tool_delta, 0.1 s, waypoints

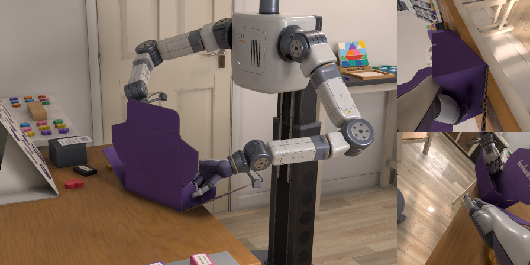R -174 631 1905, -4 100 3, 45 4 -89, 30, tips 55 104 75, 27 144 97, 4 154 102, -17 143 100, -40 123 85. L -18 629 1496, -63 46 -63, 71 0 -71, 0, tips 15 -40 124, 20 -52 125, 3 -51 124, -13 -50 122, -28 -49 109. Base. Camera 1493, 0 28 96, 100 0 0

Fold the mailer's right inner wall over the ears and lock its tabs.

R476480499500500501499t501500500i501501499m500499500r500503495l500500500 L502499501500501500501t502472487i500518492m502510494r501503498l500499500 B500500500
